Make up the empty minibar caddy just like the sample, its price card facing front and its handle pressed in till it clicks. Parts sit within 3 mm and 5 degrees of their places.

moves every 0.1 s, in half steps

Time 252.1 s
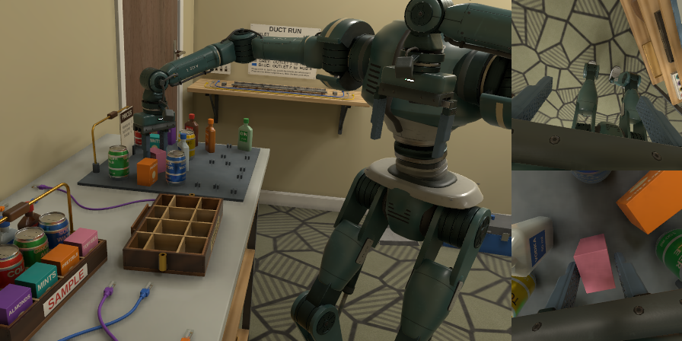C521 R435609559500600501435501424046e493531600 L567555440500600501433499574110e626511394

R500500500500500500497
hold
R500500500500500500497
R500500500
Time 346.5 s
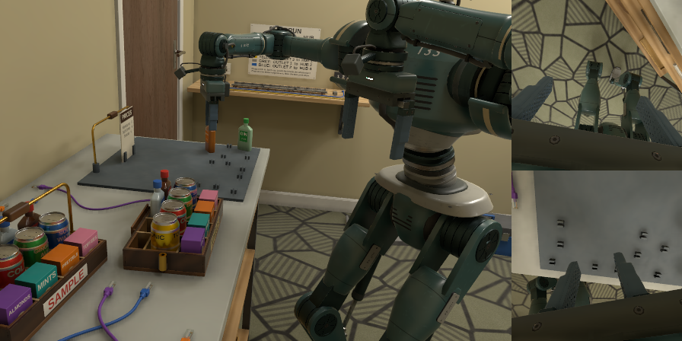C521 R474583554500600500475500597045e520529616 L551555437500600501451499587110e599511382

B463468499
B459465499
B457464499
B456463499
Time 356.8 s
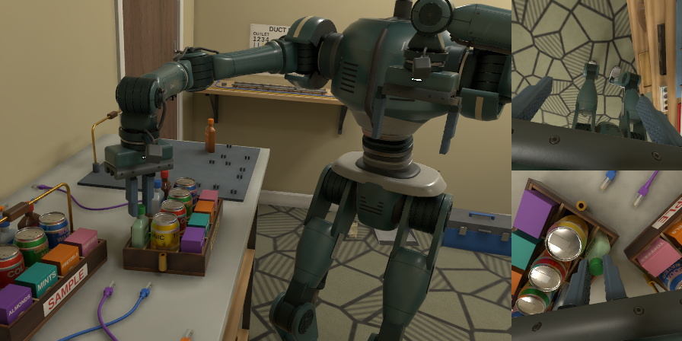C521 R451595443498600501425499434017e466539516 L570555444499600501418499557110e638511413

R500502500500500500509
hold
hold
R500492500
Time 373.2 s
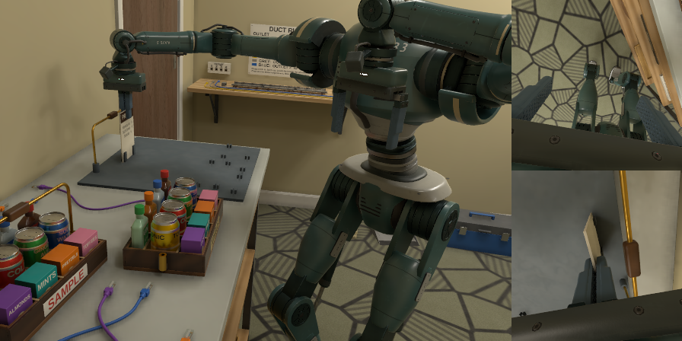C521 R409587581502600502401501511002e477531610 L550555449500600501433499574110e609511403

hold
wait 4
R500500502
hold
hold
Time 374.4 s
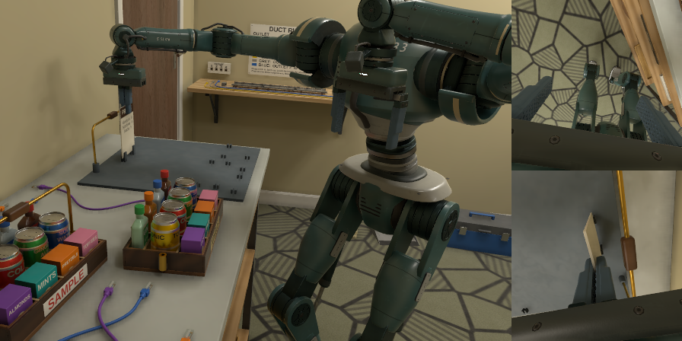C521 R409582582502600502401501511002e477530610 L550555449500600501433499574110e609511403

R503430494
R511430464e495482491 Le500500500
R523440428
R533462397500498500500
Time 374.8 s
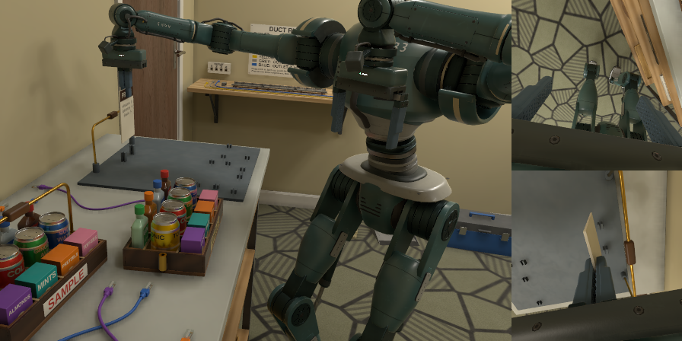C521 R412569572501600502401501511002e476527608 L550555449500600501433499574110e609511403

R539488384
R542500377498498500500
R542500377
R540500376
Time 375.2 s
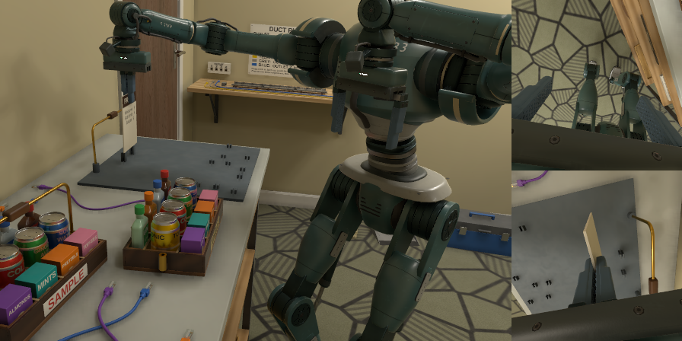C521 R421568546501600501400500510002e471527601 L550555449500600501433499574110e609511403

R540500376
R540500378500498500500
R540500378e476492426
R540500378498498500500
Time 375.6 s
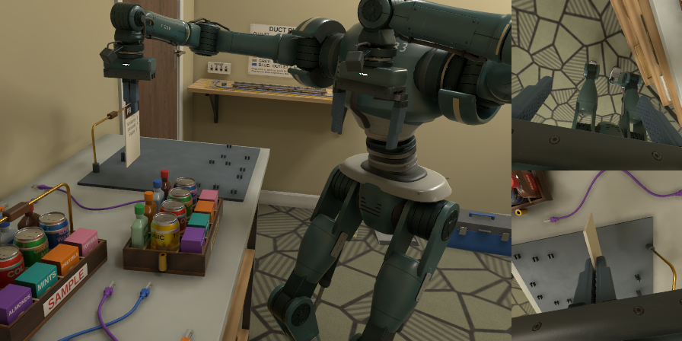C521 R429568520501600502400500509002e465527586 L550555449500600501433499574110e609511403

R540498378
R540500378498498500500
R540500378
R540500376
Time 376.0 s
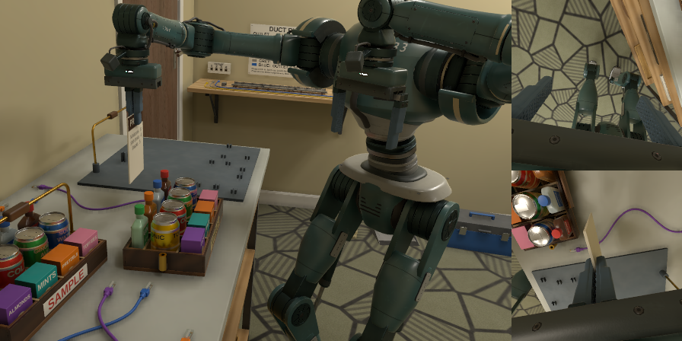C521 R437568495501600501400501508002e462526566 L550555449500600501433499574110e609511403

R540500378498498500500
R540500378
R537504384
R527522416
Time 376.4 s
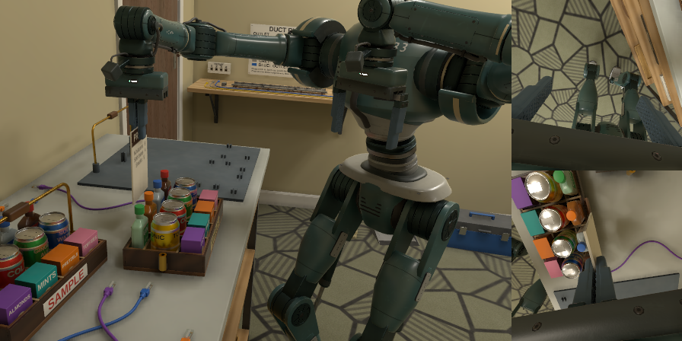C521 R445569470501600500400501507002e465525543 L550555449500600501433499574110e609511403

R516540452
R504534483
R499514496
hold
hold
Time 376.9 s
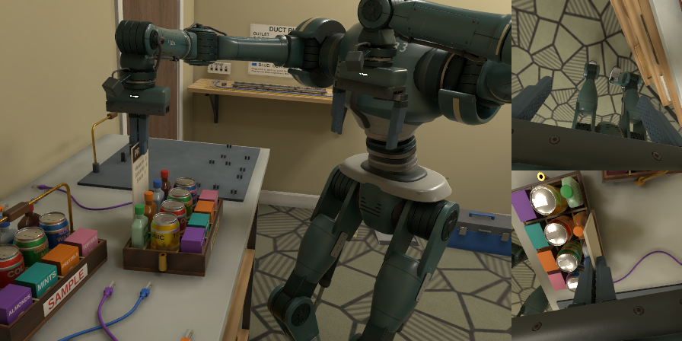C521 R446574466500600500400500507002e467527538 L550555449500600501433499574110e609511403

R502506502500498502500
R504510501
R504514501502500500500
R500512500
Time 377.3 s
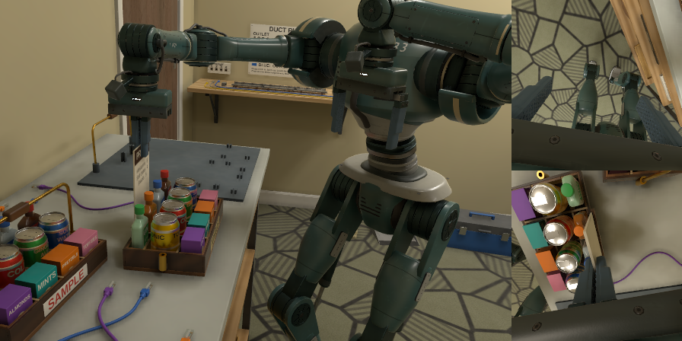C521 R447576466500600500400500506002e466528538 L550555449500600501433499574110e609511403

R498508498
R494504499
R496502501
R498504500
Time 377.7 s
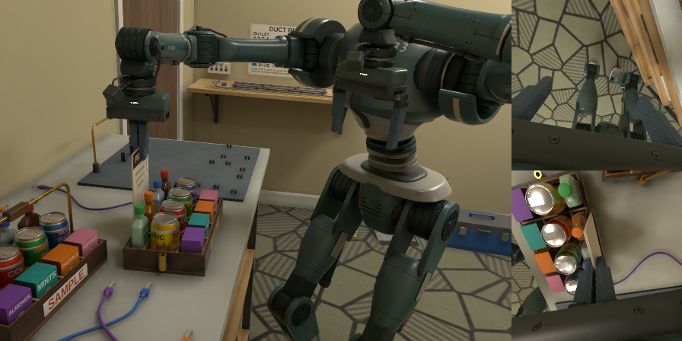C521 R446577466500600501400500507002e467529537 L550555449500600501433499574110e609511403

R498508500
R498512500
R500516500
R500518500
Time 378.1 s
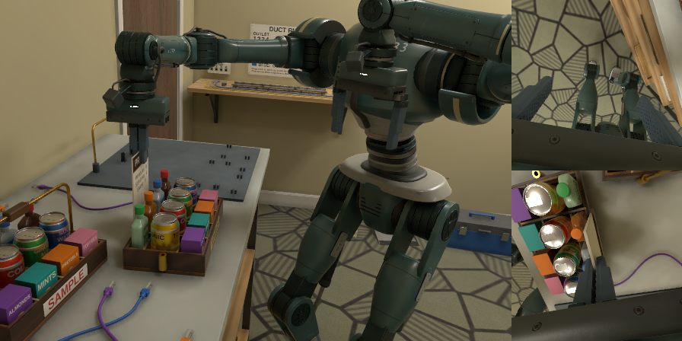C521 R446579466500600501400500507002e467530538 L550555449500600501433499574110e609511403

R500522500
R500524500
R500524500
R500518500
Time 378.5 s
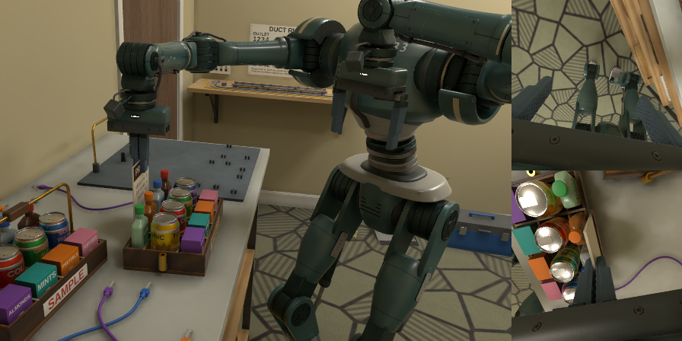C521 R446584466500600501400500507002e467532538 L550555449500600501433499574110e609511403

R500512500
hold
hold
R496500501500500498500
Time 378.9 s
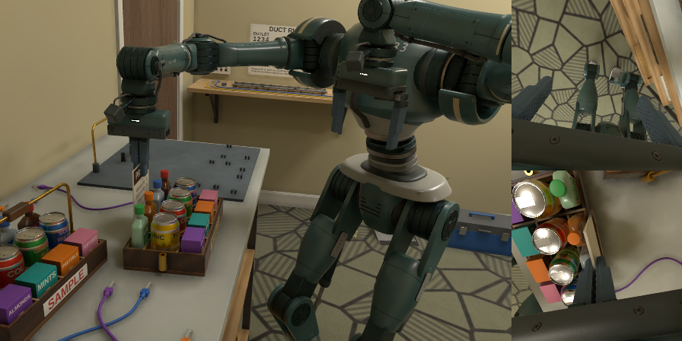C521 R446586466500600501400500507002e467533538 L550555449500600501433499574110e609511403

R492498501499500494511
hold
hold
hold
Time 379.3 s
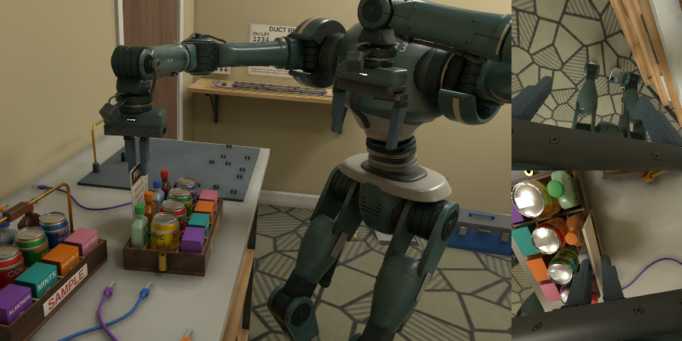C521 R445585466503600501400503507013e467533537 L550555449500600501433499574110e609511403

R500494500
R498464502
R495434511500500500532
R482436547
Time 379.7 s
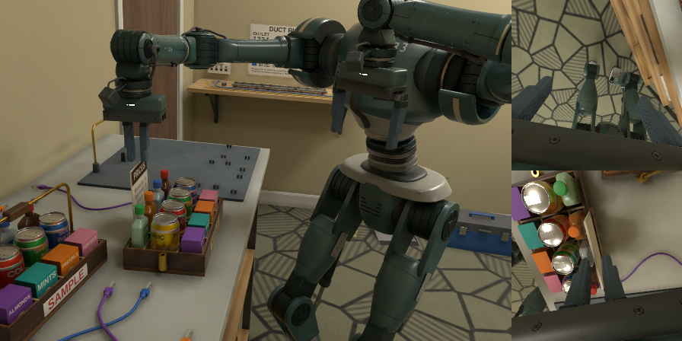C521 R445577468503600500400503507020e466530538 L550555449500600501433499574110e609511403

R465462587
R452486613500502500500
R451496617
R453500617500502500500
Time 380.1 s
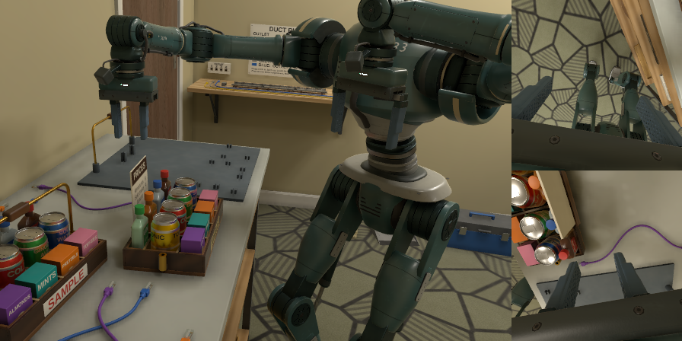C521 R435573491502600500400502508045e462528557 L550555449500600501433499574110e609511403

R453500617
R451502619500502500500
R451500617
R451500617500502502500e515494581
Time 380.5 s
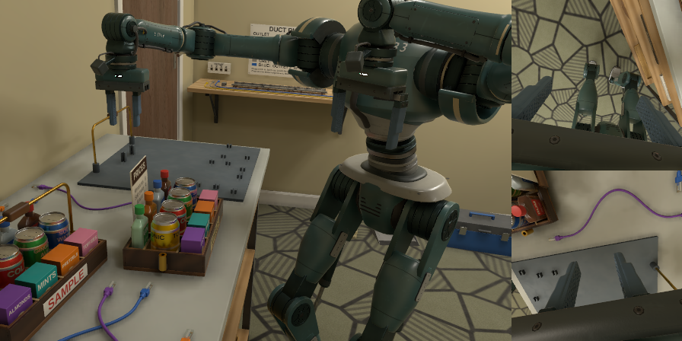C521 R425573516502600500400502509045e463529577 L550555449500600501433499574110e609511403

R451500617
R451502617
R451502617500502500500
R451500617
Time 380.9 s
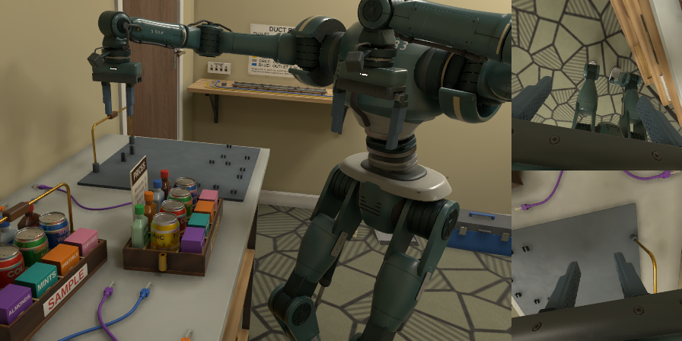C521 R415574540501600499401501510045e467528591 L550555449500600501433499574110e609511402

R451500617502502502500
R451500617
R451500617500502502500
R451500617
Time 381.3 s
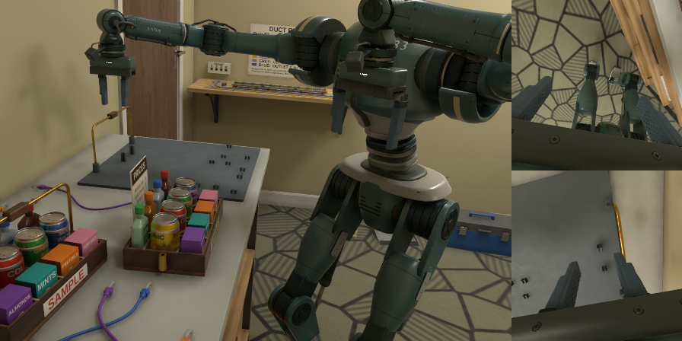C521 R405573565501600500401501511045e471528599 L550555449500600501433499574110e609510402

R452502611500502502500
R462508592
R472514564
R486512532
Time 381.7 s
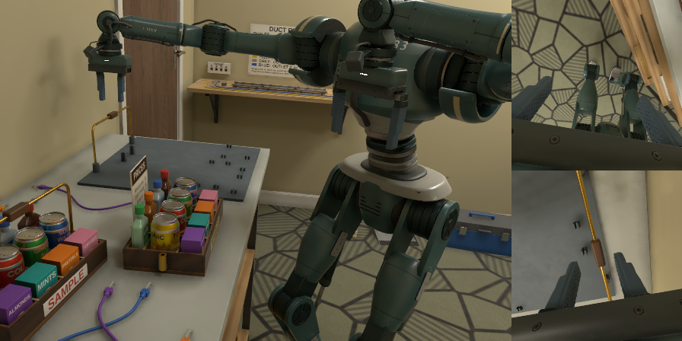C521 R398575583500600500401500512045e471528600 L550555449500600501433499574110e609510402

R495506511
hold
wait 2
R500500498
Re500486500 Le500500502
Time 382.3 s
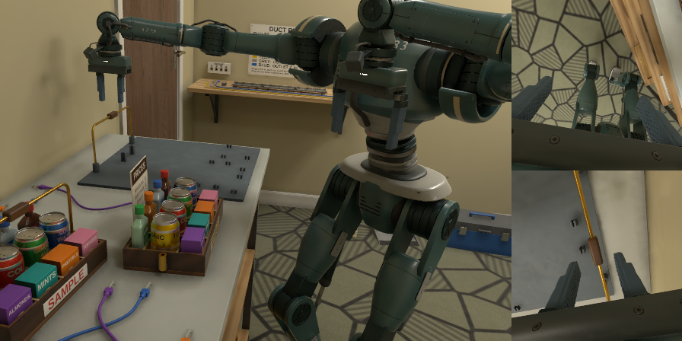C521 R398576583500600500401500512045e471528600 L550555449500600501433499574110e609510402

hold
Re502482500
hold
hold
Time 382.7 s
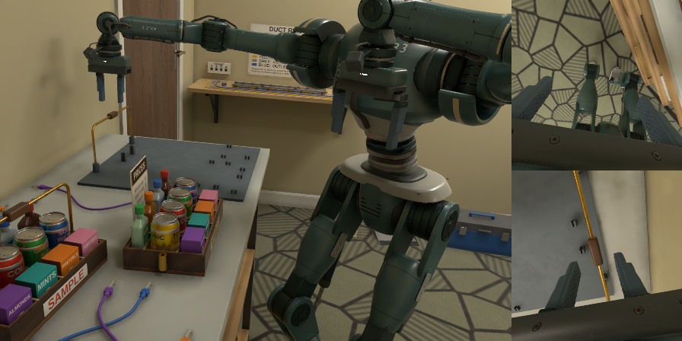C521 R398576583500600500401500512045e471525600 L550555449500600501433499574110e609511403

R500500500
hold
hold
R502532502501500496493
R504560501501500492500
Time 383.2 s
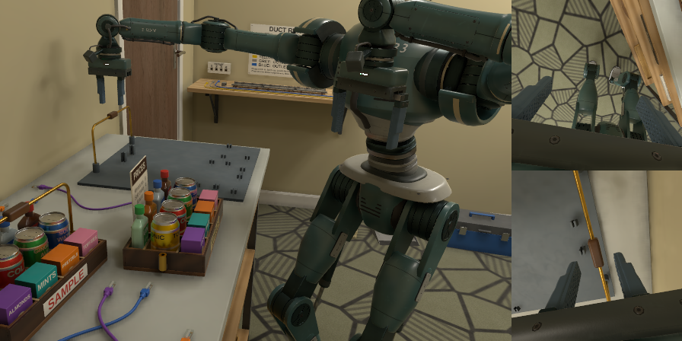C521 R398578583501600500401501512044e471525599 L550555449500600501433499574110e609511403

R502570502501500492493
R500556500499500496493
R500532500
R500510500500500502497
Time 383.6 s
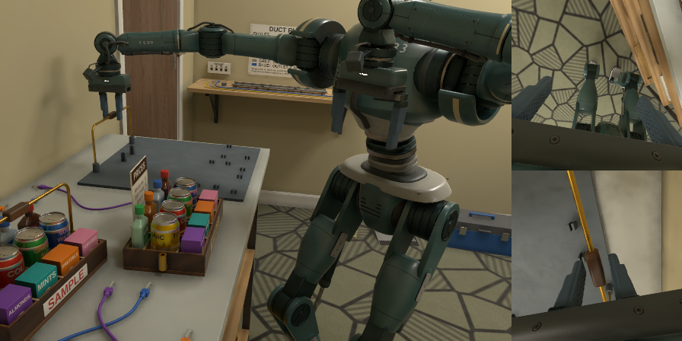C521 R399589583505600500401504512028e470529597 L550555449500600501433499574110e609511403

hold
R500500500500500500493
R500500500
R500500500500500500493
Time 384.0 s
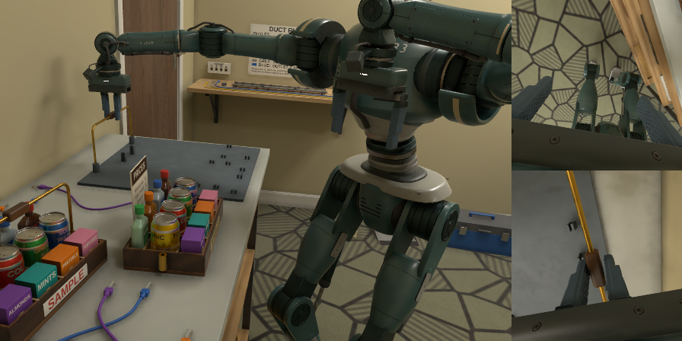C521 R399589583504600501401504512017e470529597 L550555449500600501433499574110e609511403

hold
R500500500500500500494
hold
R500500500500500500494
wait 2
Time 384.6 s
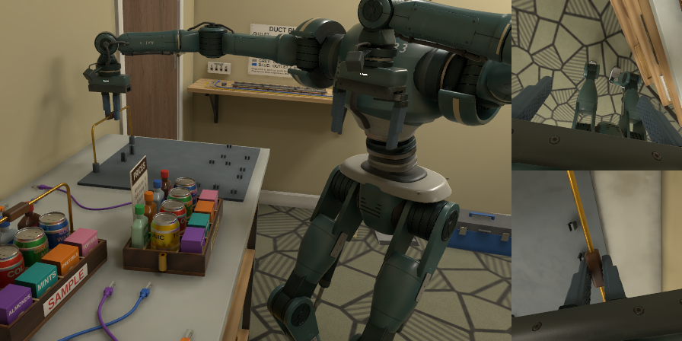C521 R399589583504600501401504512015e470529597 L550555449500600501433499574110e609511403

R500482500
R500464500
R500442500
R502424500
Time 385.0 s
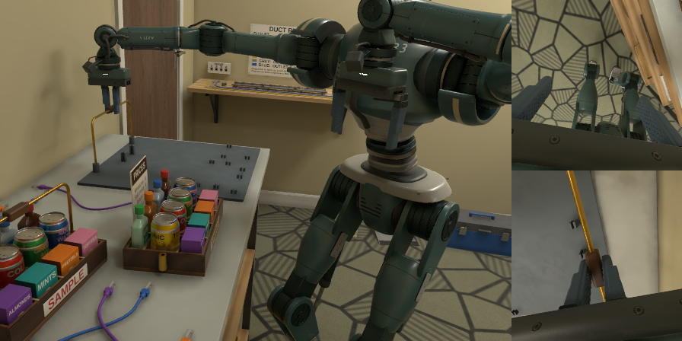C521 R399583583504600501401504512015e470527598 L550555449500600501433499574110e609511403

R500400500
R502382498e494454483
R509374489
R518380471
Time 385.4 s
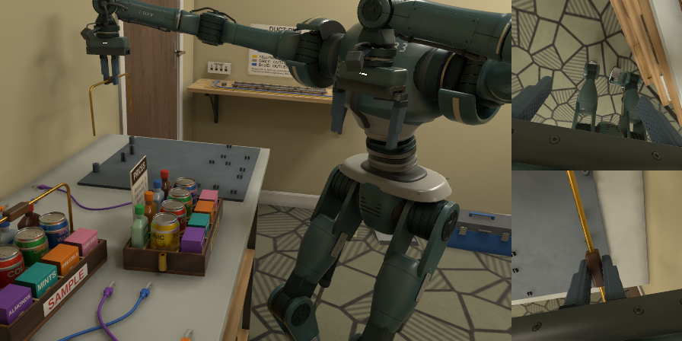C521 R399560582504600500401504512015e470519595 L550555449500600501433499574110e609510403

R535406443
R549438415
R559470397500498500500
R564490391
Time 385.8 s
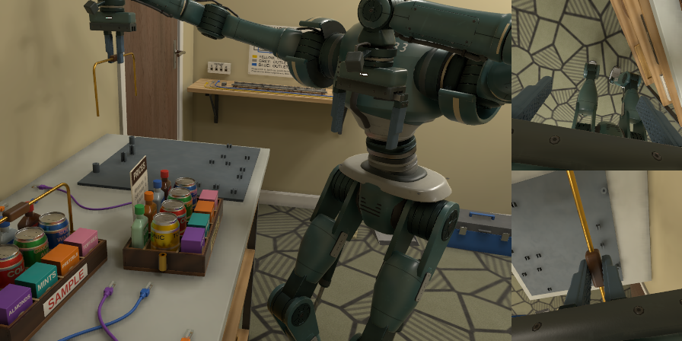C521 R406546569504600501401503512015e470515596 L550555449500600501433499574110e609511403

R566500386498498500500
R567502384
R565502384e493490477
R566502386500498500500
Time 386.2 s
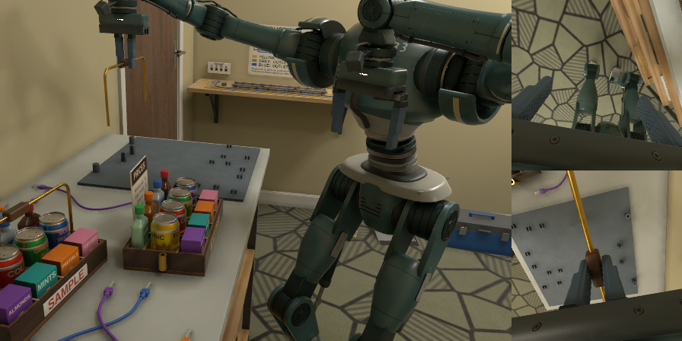C521 R421545543503600501401503510015e469515593 L550555449500600501433499574110e609511403

R566502386
R568502386498498500500
R566502386
R566500386
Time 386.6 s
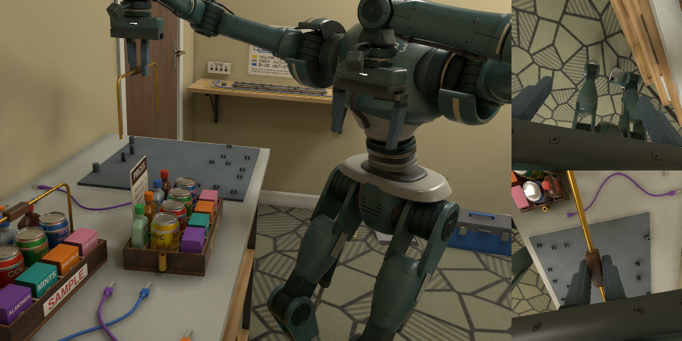C521 R435545519502600500400502509015e466513583 L550555449500600501433499574110e609511403

R564500389500498500500e490480427
R564500389e494480420
R566500388498498502500e499478417
R566500388
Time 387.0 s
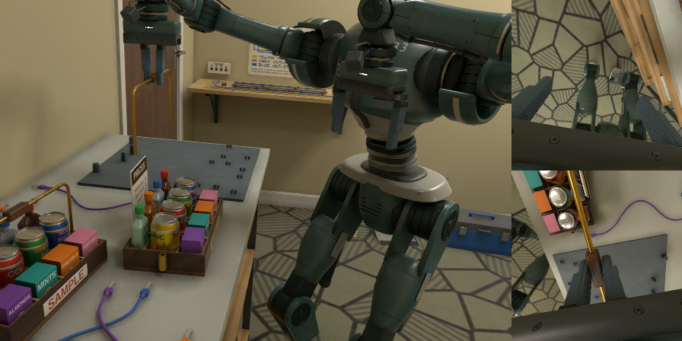C521 R446546499502600501400501508015e465509567 L550555449500600501433499574110e609511403

R564498389
R562502391500498500500
R557520400
R549542415
